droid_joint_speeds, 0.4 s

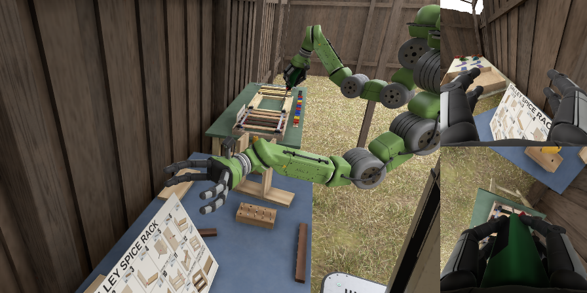R joints 26 12 66 58 116 155 56, 572 -414 435, 31 -12 -94, 80 56 19, 18, tips 19 -16 145, 18 18 145, -18 18 145, -18 -18 145. L joints 29 11 29 67 99 45 -38, 609 656 422, 43 90 0, 90 -43 0, 114, tips 18 65 146, 18 -65 146, -18 -65 147, -18 65 147. Torso joints 841. Base. Camera 341 1136 790, 33 -84 -43, -92 -38 3

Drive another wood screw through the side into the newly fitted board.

[-0.09, 0.06, -0.06, -0.03, -0.04, -0.03, 0.08, 0.98, 0.000, 0.000, 0.000, 0.000, 0.000, 0.000, 0.000, 0.000, 0.000, 0.000, 0.000, 0.000, 0.02, 0.15, -0.10, -0.15, -0.05, -0.05, 0.11, 0.09, 0.000, 0.000, 0.000, 0.000, 0.000, 0.000, 0.000, 0.000, 0.000, 0.000, 0.000, 0.000, 0.000, -0.158, -0.153, -0.238]
